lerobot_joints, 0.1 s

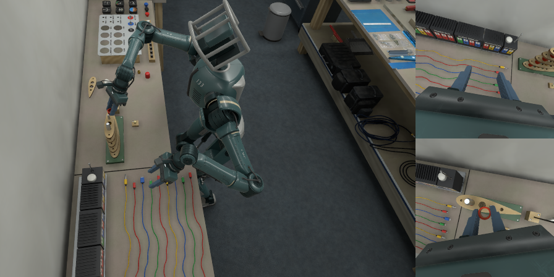R joints 105 10 -95 86 -96 72 53, 529 62 267, 41 19 -89, 43 -90 0, 25. L joints 133 115 -106 133 -101 79 19, 362 439 282, 67 0 -74, 0 -100 0, 57. Torso joints 396. Base. Camera 346 1002 1357, -18 -55 -81, -98 16 11
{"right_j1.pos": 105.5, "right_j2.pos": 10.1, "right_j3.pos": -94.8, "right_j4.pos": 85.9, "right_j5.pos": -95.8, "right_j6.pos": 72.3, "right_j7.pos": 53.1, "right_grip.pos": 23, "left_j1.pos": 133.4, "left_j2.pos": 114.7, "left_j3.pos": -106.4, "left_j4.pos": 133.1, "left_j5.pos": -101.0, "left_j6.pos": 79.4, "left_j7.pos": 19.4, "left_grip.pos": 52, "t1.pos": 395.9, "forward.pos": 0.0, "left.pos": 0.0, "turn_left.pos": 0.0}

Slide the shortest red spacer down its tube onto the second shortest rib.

{"right_j1.pos": 103.7, "right_j2.pos": 3.2, "right_j3.pos": -93.9, "right_j4.pos": 76.6, "right_j5.pos": -95.3, "right_j6.pos": 70.6, "right_j7.pos": 46.9, "right_grip.pos": 15, "left_j1.pos": 133.4, "left_j2.pos": 114.7, "left_j3.pos": -106.4, "left_j4.pos": 133.1, "left_j5.pos": -101.0, "left_j6.pos": 79.4, "left_j7.pos": 19.3, "left_grip.pos": 52, "t1.pos": 396.0, "forward.pos": -0.1, "left.pos": 0.1, "turn_left.pos": 0.0}
